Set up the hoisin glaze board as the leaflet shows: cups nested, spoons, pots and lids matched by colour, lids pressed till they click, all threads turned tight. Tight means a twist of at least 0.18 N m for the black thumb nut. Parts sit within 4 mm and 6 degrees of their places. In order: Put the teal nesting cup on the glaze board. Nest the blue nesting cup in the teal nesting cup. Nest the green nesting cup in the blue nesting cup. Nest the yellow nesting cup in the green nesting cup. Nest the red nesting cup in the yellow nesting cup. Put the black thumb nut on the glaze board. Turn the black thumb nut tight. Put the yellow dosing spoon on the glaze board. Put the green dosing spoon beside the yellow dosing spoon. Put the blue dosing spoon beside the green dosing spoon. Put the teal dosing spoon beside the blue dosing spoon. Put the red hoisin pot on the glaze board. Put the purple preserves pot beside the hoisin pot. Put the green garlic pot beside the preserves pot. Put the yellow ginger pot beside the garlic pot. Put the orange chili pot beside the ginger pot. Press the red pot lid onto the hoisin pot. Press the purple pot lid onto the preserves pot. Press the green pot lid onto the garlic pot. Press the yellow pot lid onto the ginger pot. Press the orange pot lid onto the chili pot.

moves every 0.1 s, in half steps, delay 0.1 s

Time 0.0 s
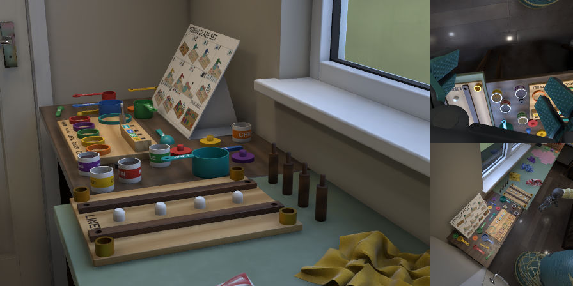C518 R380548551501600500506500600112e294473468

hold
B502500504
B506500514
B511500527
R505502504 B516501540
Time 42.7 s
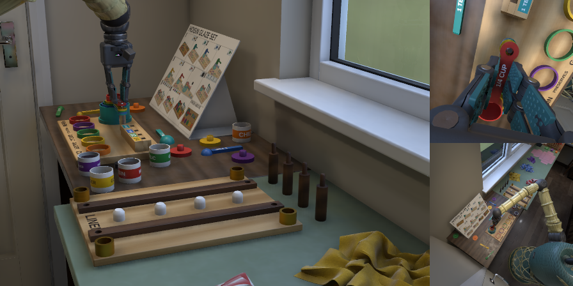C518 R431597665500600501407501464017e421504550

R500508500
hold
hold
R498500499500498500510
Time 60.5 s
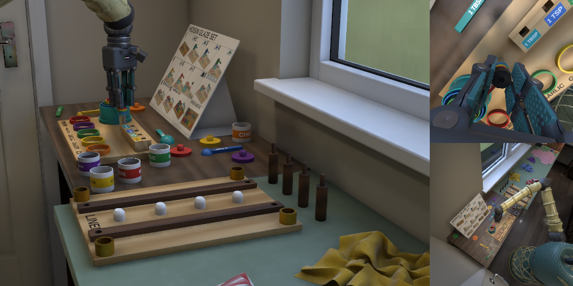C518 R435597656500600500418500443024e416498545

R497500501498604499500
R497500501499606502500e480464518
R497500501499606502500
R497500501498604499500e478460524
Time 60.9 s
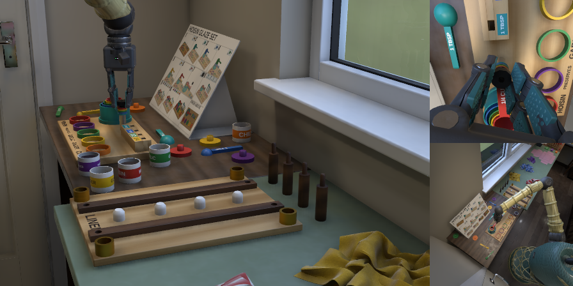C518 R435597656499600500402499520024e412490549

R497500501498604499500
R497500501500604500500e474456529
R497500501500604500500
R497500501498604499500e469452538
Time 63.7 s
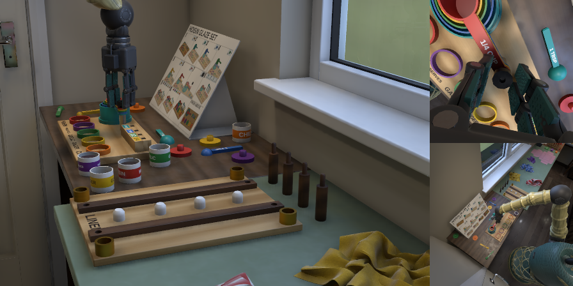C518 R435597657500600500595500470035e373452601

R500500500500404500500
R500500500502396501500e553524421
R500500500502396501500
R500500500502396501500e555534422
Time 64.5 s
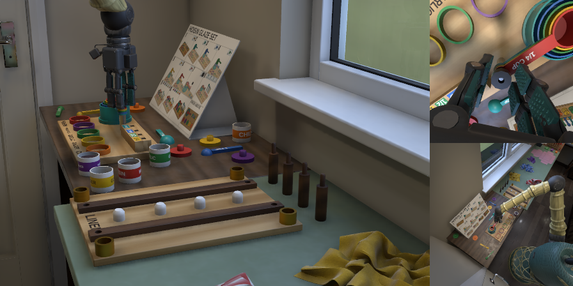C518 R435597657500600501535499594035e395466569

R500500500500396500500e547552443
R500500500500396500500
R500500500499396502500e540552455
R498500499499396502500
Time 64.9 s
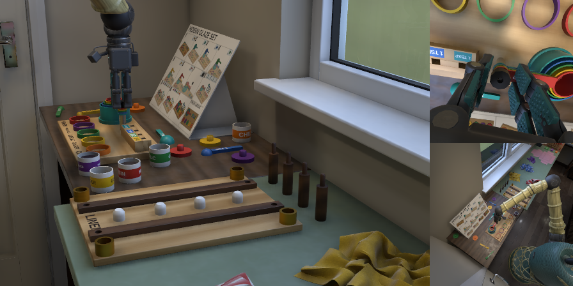C518 R435597657500600500457499590035e404477558

R499500502502396501500e533550463
R499500502502396501500
R500500500500398500500e528546472
R498500499500398500500
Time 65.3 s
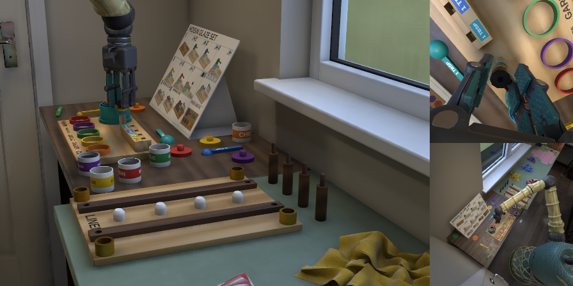C518 R435597656499600500405499532035e411488551

R497500501499396502500e524542477
R499500502499396502500
R500500500502396501500e520538482
R500500500502396501500
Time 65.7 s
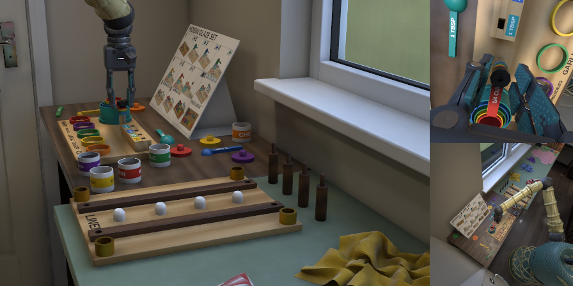C518 R435597657499600499410499456035e415496546

R500500500500396500500e516536485
R499500502500396500500
R499500502500396500500e514534486
R498500499501396503500
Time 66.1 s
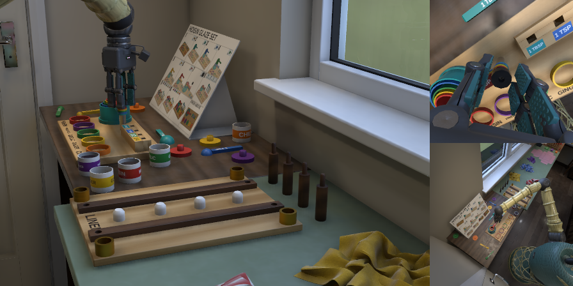C518 R435597657500600499469499405035e419504543

R500500500499396502500
R499500502500396500500e510528489
R499498502502396501500
R500500500502396501500e510528491
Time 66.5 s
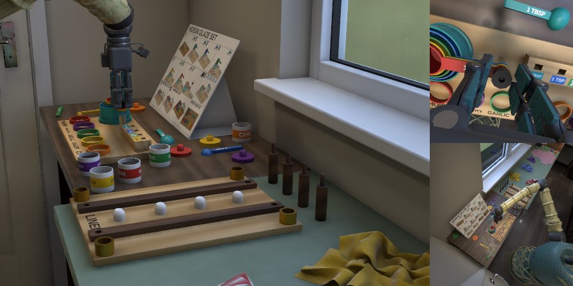C518 R435597657501600499547499411035e421510541

R500500500500398500500
R497500501500412500500e507522492
R497500501500434500483
R500500500500464500500
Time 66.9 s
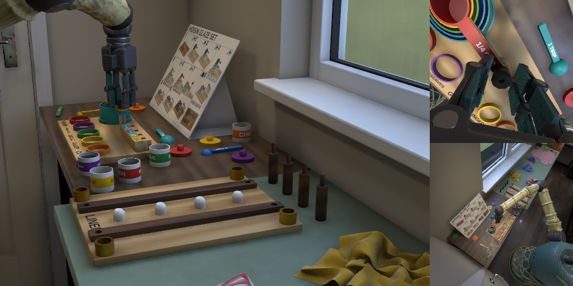C518 R435597657501600500593499463035e422514539

R500500500500488500500
hold
hold
hold
R500500500500526500490
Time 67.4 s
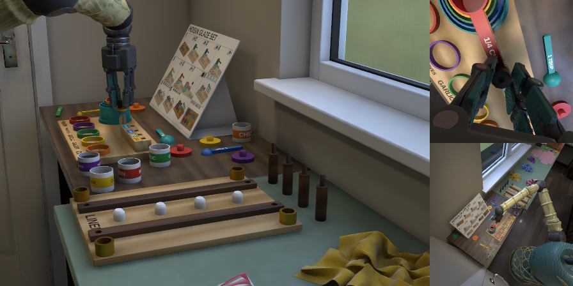C518 R435597657501600500596499473025e422514539

R500500500500556500500e497490503
R499500502500580500500
R497500501500594500500e494480511
R497500501498600499500
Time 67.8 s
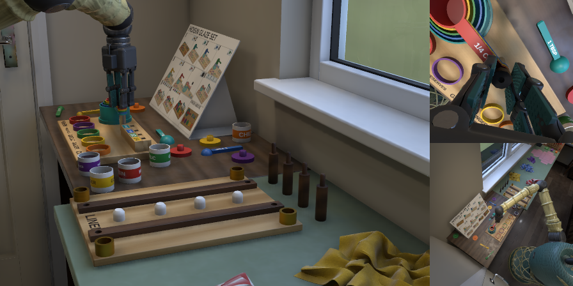C518 R435597657501600500574500432024e421511540

R498500499498602499500e492476510
R497500501498604499500
R497500501498604499500e490472511
R497500501498602499500
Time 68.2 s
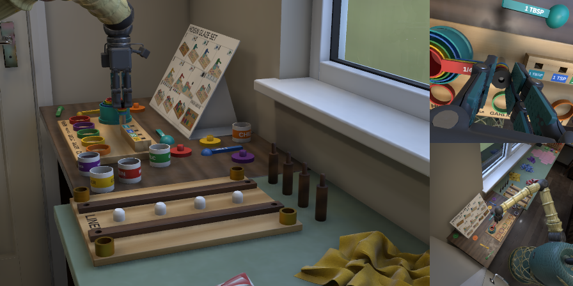C518 R435597657500600500504500400024e419505542

R497500501498602499500e489470513
R497500501498604499500
R497500501498604499500e486466516
R497500501498602499500
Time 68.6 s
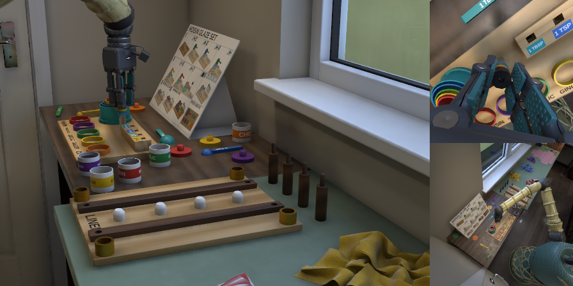C518 R435597656500600500432500427024e416498545

R497500501498602499500e485466518
R497500501498604499500
R497500501497604501500e481462523
R497500501497602501500
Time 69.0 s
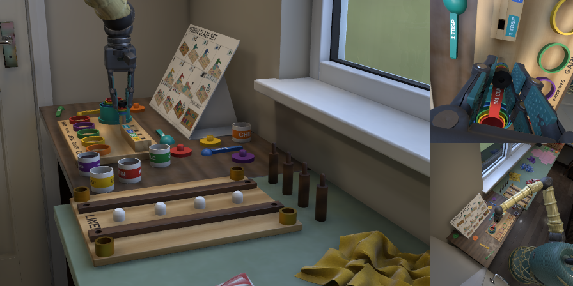C518 R435597656500600500400500496024e412490549

R497500501498602499500e475456527
R497500501498604499500
R497500501498604499500e471454532
R497500501498602499500
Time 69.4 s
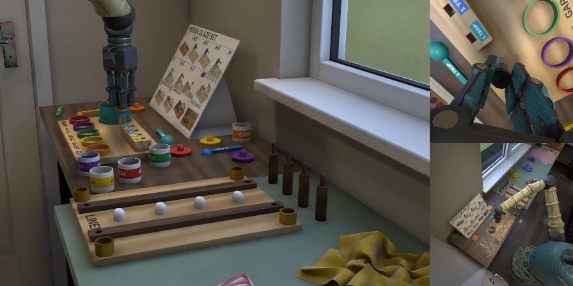C518 R435597656499600501427499568024e407481555

R497500501498602499500e465450542
R497500501498602499500
R497500501498602499500e460450551
R497500501498604499500
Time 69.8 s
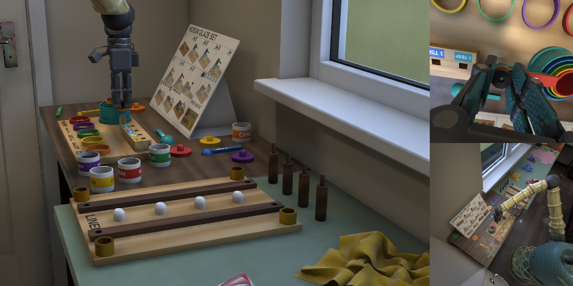C518 R435597656500600501496499600024e399470564

R497500501498604499500e454452562
R497500501497602501500
R497500501497602501500e450458571
R497500501498602499500
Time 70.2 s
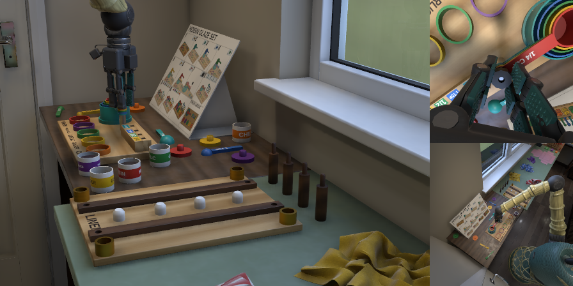C518 R435597656500600502568499573024e388460578

R497500501498600499500e448466577
R497500501497586501500
R497500501497568501500e465484555
R497500501497552501500
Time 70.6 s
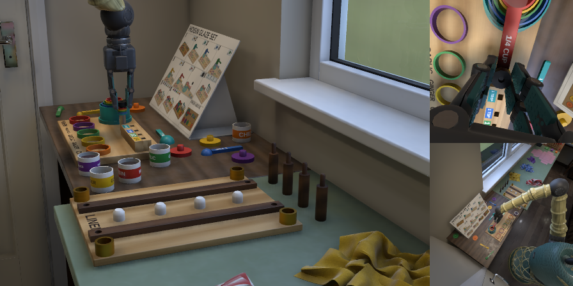C518 R435597656501600501599499513024e379455591

R497500501497540501500
R497500501498530499500e487494525
R497500501498520499500
R497500501500510500500
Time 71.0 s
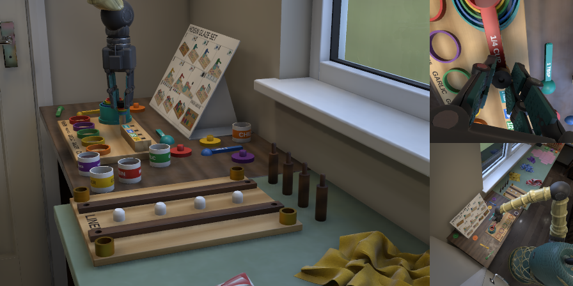C518 R435597656501600500599499485024e376453597

R497500501500504500500
hold
hold
R500500500
hold
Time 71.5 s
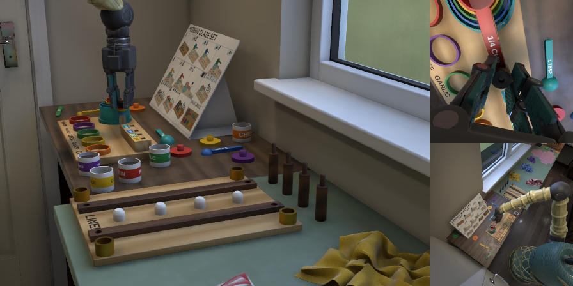C518 R435597656501600500598499482024e375453597

hold
hold
R499500502500500500512
hold
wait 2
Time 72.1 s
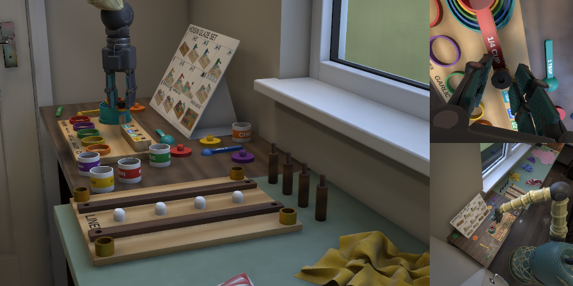C518 R435597657501600500598499482036e375453597

R498494499
R497486501500498500500
R496476505499490502500
R493468514501472509500
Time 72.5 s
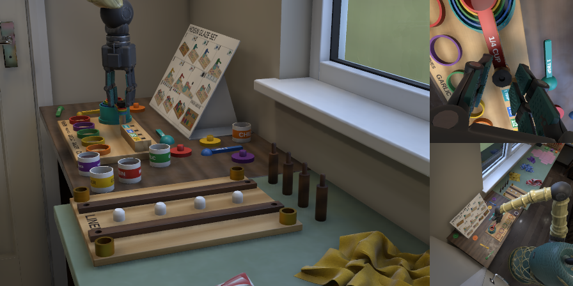C518 R434594657500600500599500485036e374452596

R488468526501452515493e540518451
R486482533497434518500e558534458
R484492539496424522500
R483498541494420521500
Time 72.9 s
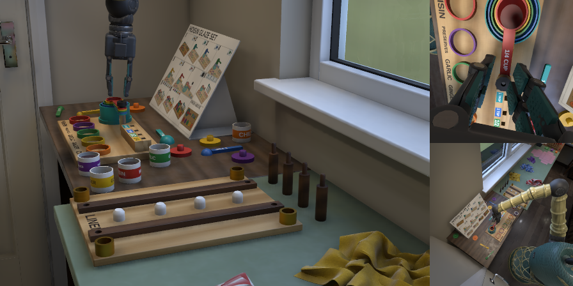C518 R431590664488599496594513531029e385459588

R484498539490420520500e551544523
R482498538487422519500e543542539
R483500541486422516500e529536554
R483500541482422513500e514530565
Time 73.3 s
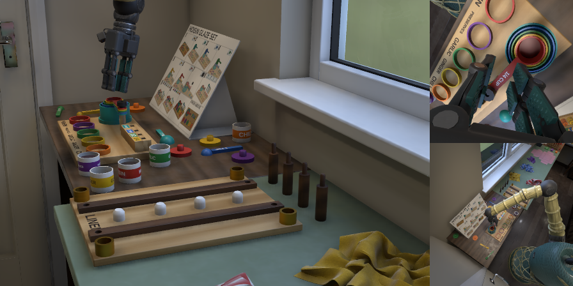C518 R428589672482596477557529577029e394467596

R480500542480422508500e501522571
R480502544482422502500e487512574
R477504549485422494500e474502571
R475506557490422488500e462492567
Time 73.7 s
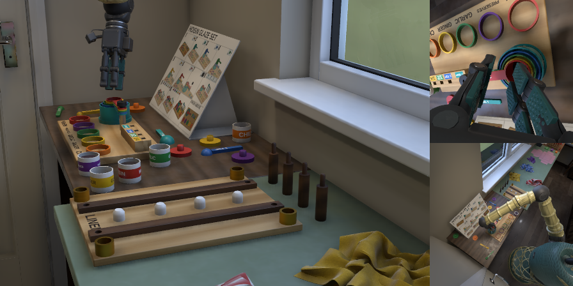C518 R424590682501591458505542591029e392470611

R469512565497426480500e452484559
R460522575512434473500e444474547
R452530583526444469500e437468538
R450534584544462467500e429464536
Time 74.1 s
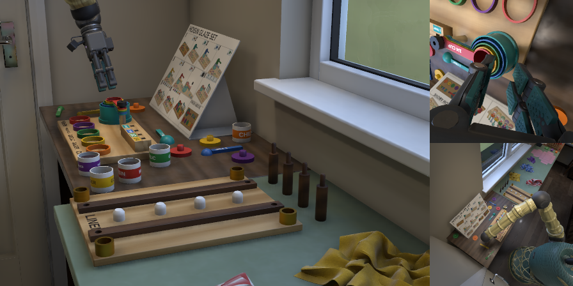C518 R415594699537589473467540586029e381466623

R449536579554476471500e420464538
R454532566551484478500e414470547
R462528552543488482500e411478555
R469524542535492485500e428488550
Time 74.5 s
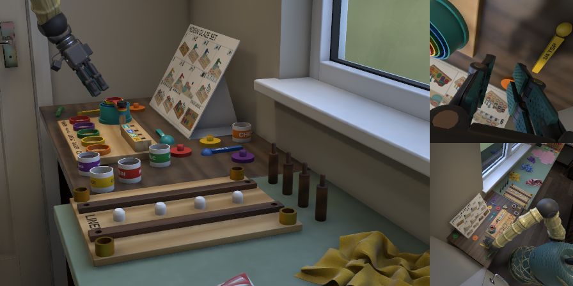C518 R406602714555583510460516590029e362460634

R474520535530492488500e469504531
R477518532528490487500e507514515
R481518527523492489500e523520513
R487518519515494493500e533522508
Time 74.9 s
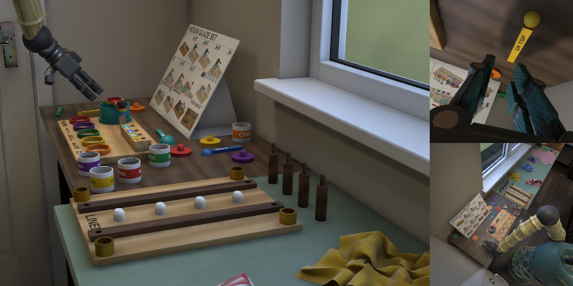C518 R401606721562573529454503589029e360462640

R492516510510496497500e533520502
R497508503e520512497
Re507504498
hold
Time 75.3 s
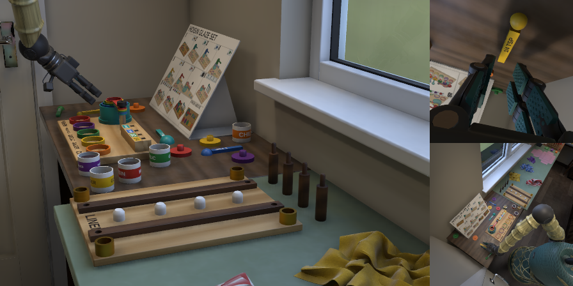C518 R399608722562571533453500588029e365465640

R500500500
R501504498
R499510497
R499520497501500498500
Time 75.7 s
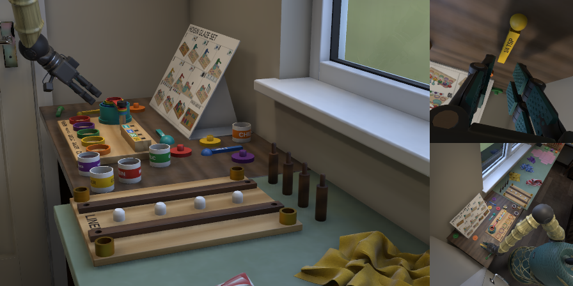C518 R399609722562571533453500588029e365465640

R498530499e523524513
R500532500e541532505
R500524500e546530496
R500516500e536522494
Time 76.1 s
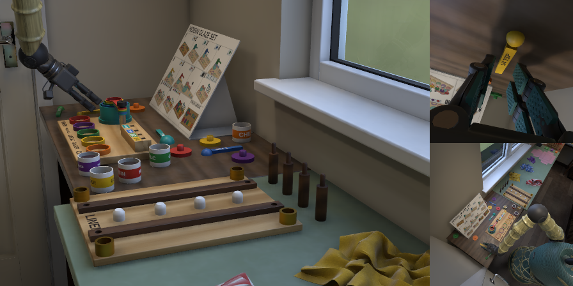C518 R399615722562571533453500588029e373471641

hold
R500500500500500500479
hold
hold
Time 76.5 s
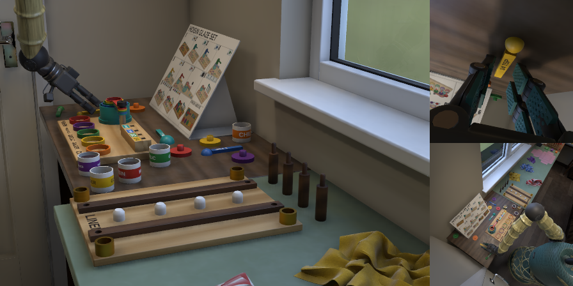C518 R399616722562571533453500588013e375473641

hold
hold
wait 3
R500496500
R500486500
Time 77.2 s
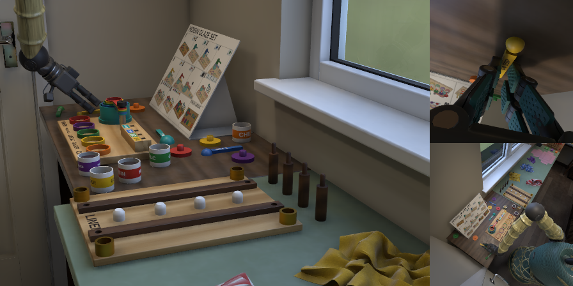C518 R399616722562571533453500588012e375472641

R507474492499500504500
R521460478494502511500
R537454463492502516500
R550454452488502521500
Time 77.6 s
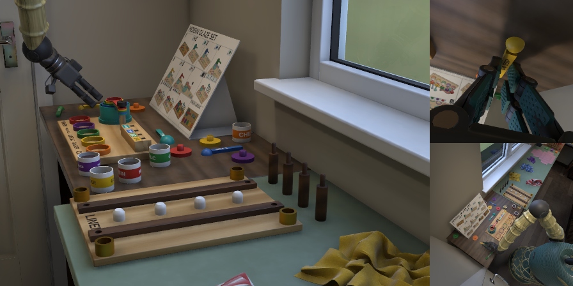C518 R404608718558576530454500589012e374466631

R556458446487502525500
R556458448487502525500e537482407
R556460446487502525500e560502396
R560460441486502527500e563510393
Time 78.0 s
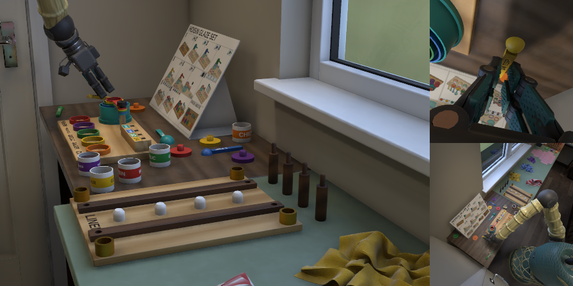C518 R416599706543588522455500589012e382461610

R560460435485502529500e548508405
R563460427484504532500e536506415
R565462417480504535500e549526407
R565470407479504539500e569550395
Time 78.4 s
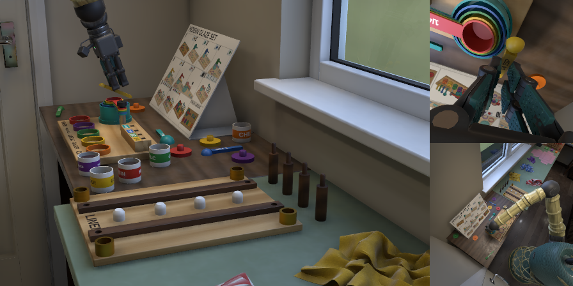C518 R430590690521597510457500590012e392464589

R564480396480504542500e572562399
R557490391480502542500e564564413
R552496389478502541500e552560428
R547506385478504541500e545558442
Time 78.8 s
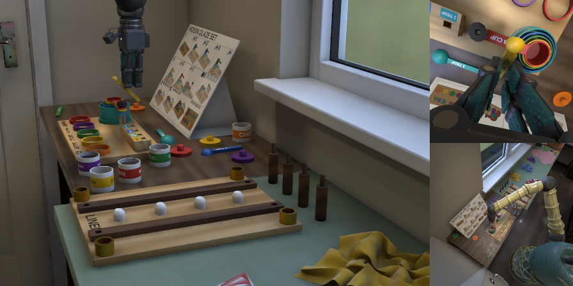C518 R443587666490599497459499591012e406478568

R544514382478504541500e540556451
R540518380478504541500e536556460
R539518382478502541500e533556468
R539516384479502539500e531552475
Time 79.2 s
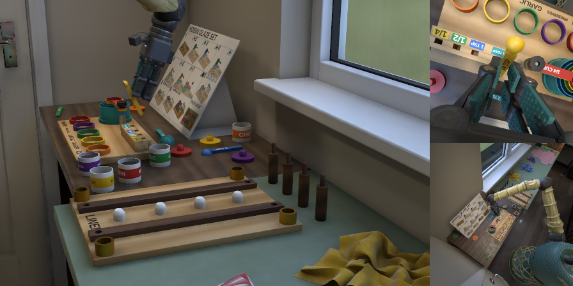C518 R452590640459590485462498593012e414490557

R537514390481502540500e528552481
R531512405483502534500e526546488
R527512422486502527500e521538495
R515512448489500517500e515526499
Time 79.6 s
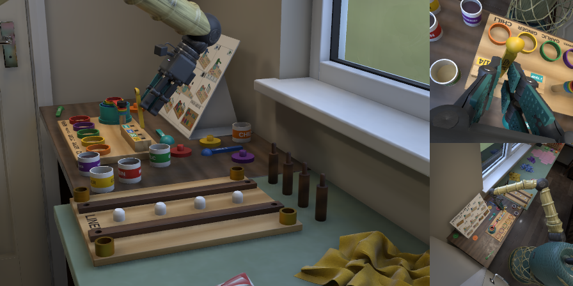C518 R459593619437575478465498594012e419500553

R505514474492498510500e511518506
R502508490e506508507
hold
hold
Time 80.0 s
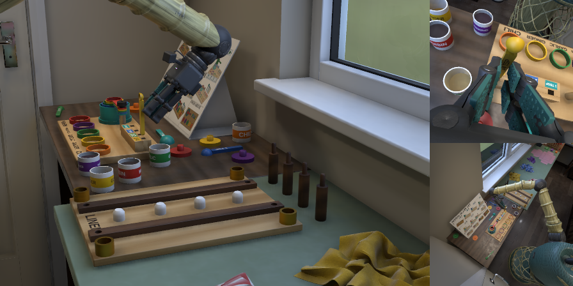C518 R460594616434571475464499593012e421502553

hold
R501508503500502500500
R504514501
R502524501
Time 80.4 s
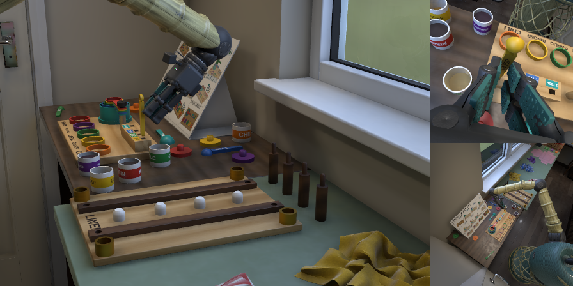C518 R461596616434571476465499594012e421503554

R500530500
R498526499
R500522500
R499518502
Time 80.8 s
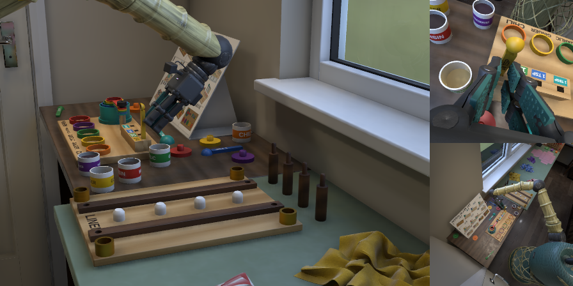C518 R461602616434571476465500594012e422506555

R499514502
hold
hold
R498500499501500498510
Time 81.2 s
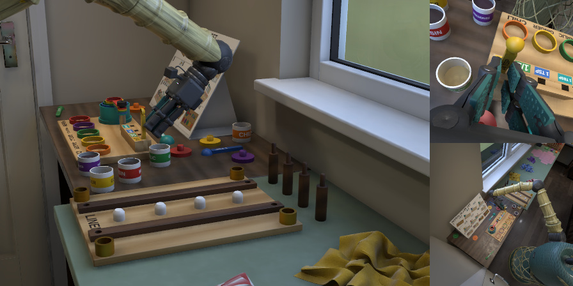C518 R461604616434571476465500594012e423506555

R498500499500500500509
hold
hold
R501498503
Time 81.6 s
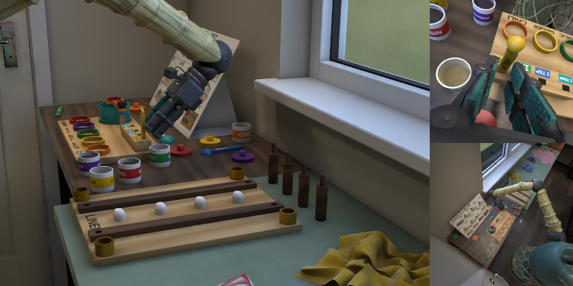C518 R461604616434571476465500594022e423506555

R509494505e502506501
R513488511501498498500
R510480529501494496500
R499474553503488493500
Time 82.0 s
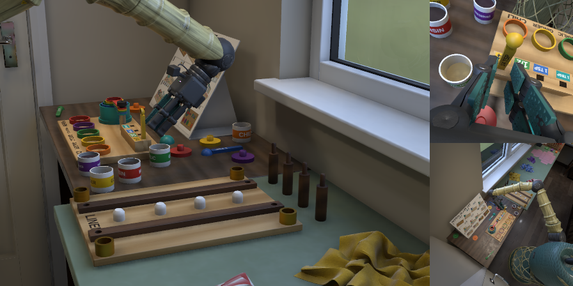C518 R463602619435572475463499593022e423506558

R478470577504478489500
R458470591507472486500e486464548
R447470598510470485500e483462547
R445470601510470485500e481462552
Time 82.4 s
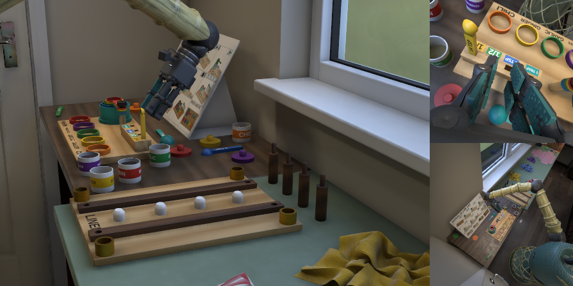C518 R455595638449579467445499584022e420499569

R445472603512468485500e479462556
R442474604514468486500e480466554
R437480600513468488500e481470552
R434486597513468488500e479472552
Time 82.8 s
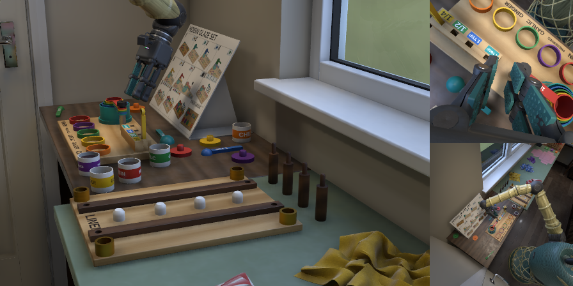C518 R443590660467587464426500568022e416491581

R430494596515468488500e479476550
R425500592517468489500e480480548
R419506587518468492500e481482544
R416514584518466492500e483488545
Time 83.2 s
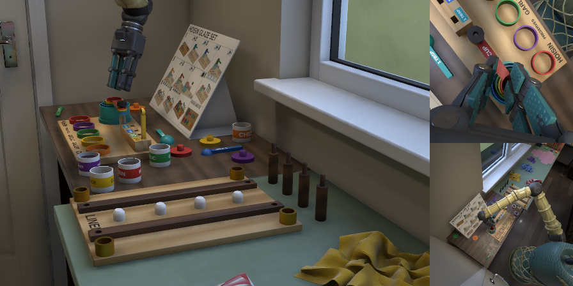C518 R426590681483593468412500547022e411486593

R414522581517468494500e485492546
R412528576519470494500e487498546
R411532574519470494500e488500545
R408534570518468496500e489504547
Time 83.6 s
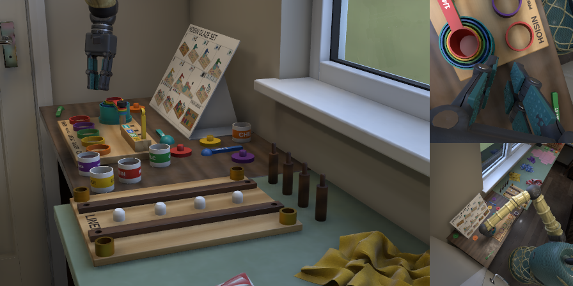C518 R407596698495597477403501524022e408485604

R408534570520468499500e488506549
R410534571519470501500e489510552
R410532569519470501500e489514552
R414532566519472501500e489516552
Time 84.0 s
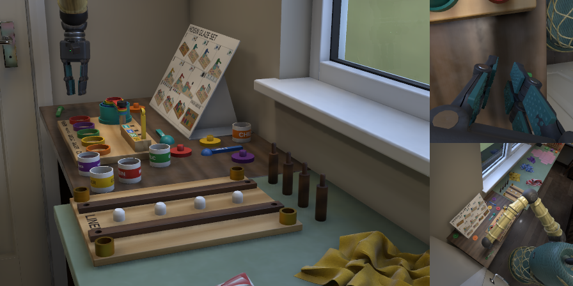C518 R387603714500600490400500500022e405487616

R429528555516476502500e492516544
R445522544512482502500e496514535
R465520525508488501500e498514523
R482518513504494501500
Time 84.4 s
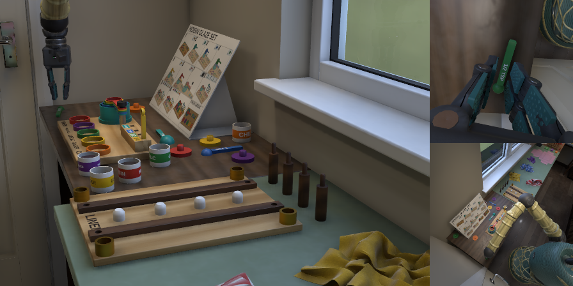C518 R374608724501600499401501485022e403490625

hold
R499502502502500501500
hold
hold
